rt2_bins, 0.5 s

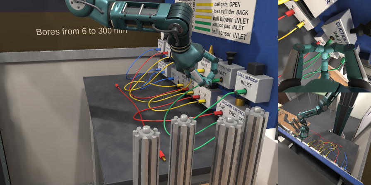R 645 -233 148, 70 -5 -71, 30 -89 35, 0, tips 0 -9 138, 7 4 136, -7 4 138. Base. Camera 239 -895 375, 25 91 -34, 97 -26 1

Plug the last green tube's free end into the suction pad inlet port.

0 133 128 129 127 114 128 230 128 131 124 123 126 123 132 126 122 128 128 128
